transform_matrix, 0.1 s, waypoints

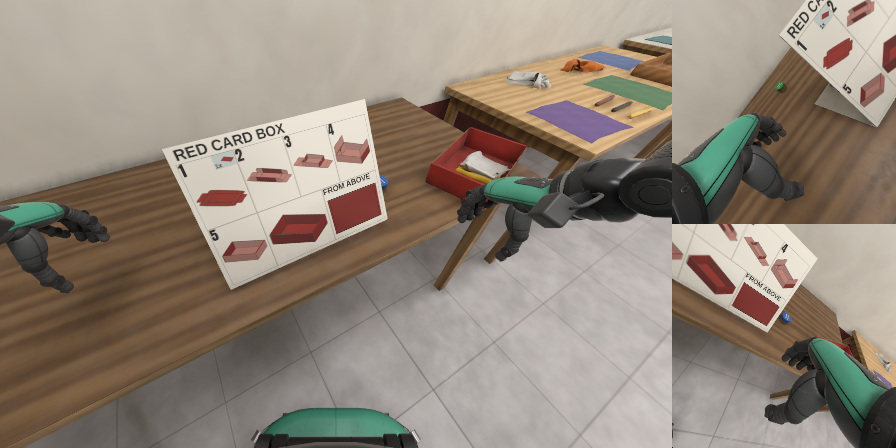R 402 -248 975, 1 -1 -100, 94 34 0, 72, tips 15 3 124, 21 90 125, 4 91 125, -12 91 121, -28 92 108. L 352 396 975, 0 0 -100, -100 -8 0, 76, tips 15 -1 124, 21 -92 125, 4 -92 125, -12 -93 122, -27 -90 109. Base. Head 0 42. Camera 131 1 1306, 66 0 -75, 0 -100 0
right matrix: -0.341 0.940 0.006 0.402 0.940 0.341 -0.011 -0.248 -0.013 0.002 -1.000 0.975; gripper: 0.072; thumb: 0.015 0.003 0.124; index: 0.021 0.090 0.125; middle: 0.004 0.091 0.125; ring: -0.012 0.091 0.121; little: -0.028 0.092 0.108
left matrix: 0.084 -0.996 -0.004 0.352 -0.996 -0.084 0.000 0.396 0.000 0.004 -1.000 0.975; gripper: 0.076; thumb: 0.015 -0.001 0.124; index: 0.021 -0.092 0.125; middle: 0.004 -0.092 0.125; ring: -0.012 -0.093 0.122; little: -0.027 -0.090 0.109
base: 0.000 0.000 0.000
head: -0.001 0.734

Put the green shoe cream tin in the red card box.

right matrix: -0.341 0.940 0.006 0.403 0.940 0.341 -0.010 -0.248 -0.012 0.002 -1.000 0.975; ring: -0.012 0.090 0.122; little: -0.028 0.093 0.108
left matrix: 0.084 -0.996 -0.004 0.353 -0.996 -0.084 0.001 0.396 -0.001 0.004 -1.000 0.976; ring: -0.012 -0.093 0.121; little: -0.028 -0.093 0.108
base: -0.005 0.051 -0.042
head: -0.003 0.734
